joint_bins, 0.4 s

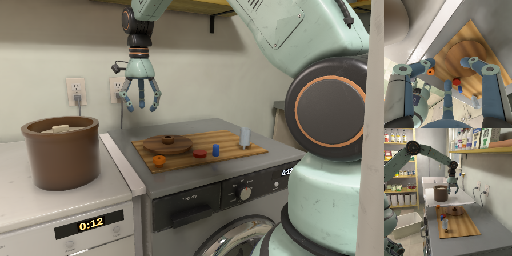R joints 16 32 77 1 63 86, 547 -160 168, 0 -2 -100, -22 -98 2, 57, tips 0 -37 146, 32 18 147, -32 18 147. Torso joints 279. Base. Camera -49 359 328, 58 -77 -28, -79 -61 2

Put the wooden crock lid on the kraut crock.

154 144 134 136 108 98 103 128 128 128 128 128 128 128 128 128 128 128 128 128
